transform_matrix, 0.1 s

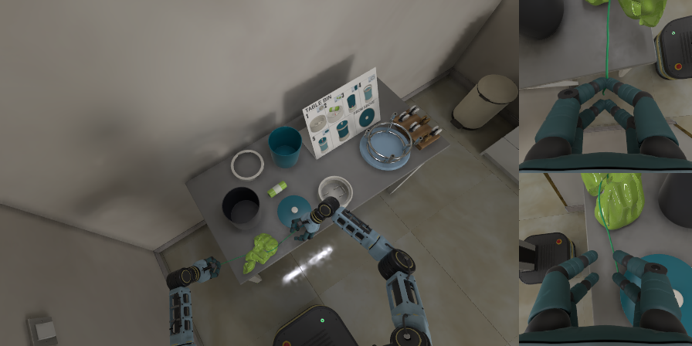R 542 -203 73, 2 62 -78, 99 -10 -5, 19, tips 18 -18 131, 19 18 131, -19 18 131, -19 -18 131. L 611 177 84, 4 -44 -90, -98 17 -13, 0, tips 18 5 131, 19 -4 132, -19 -5 131, -19 4 132. Base. Camera 367 -28 1313, 38 -14 -91, -52 -85 -9
right matrix: 0.106 0.994 0.020 0.542 0.778 -0.095 0.620 -0.203 0.619 -0.050 -0.784 0.073; gripper: 0.019; thumb: 0.018 -0.018 0.131; index: 0.019 0.018 0.131; middle: -0.019 0.018 0.131; ring: -0.019 -0.018 0.131
left matrix: -0.215 -0.976 0.044 0.611 -0.882 0.174 -0.438 0.177 0.420 -0.132 -0.898 0.084; gripper: 0.000; thumb: 0.018 0.005 0.131; index: 0.019 -0.004 0.132; middle: -0.019 -0.005 0.131; ring: -0.019 0.004 0.132
base: 0.000 0.000 0.000

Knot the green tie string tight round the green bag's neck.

right matrix: 0.011 1.000 -0.010 0.547 0.880 -0.005 0.475 -0.187 0.475 -0.014 -0.880 0.073; gripper: 0.020
left matrix: -0.215 -0.976 0.044 0.611 -0.882 0.174 -0.438 0.177 0.420 -0.133 -0.898 0.084; thumb: 0.018 -0.024 0.112; index: 0.019 0.036 0.098; middle: -0.019 0.033 0.099; ring: -0.019 -0.036 0.098
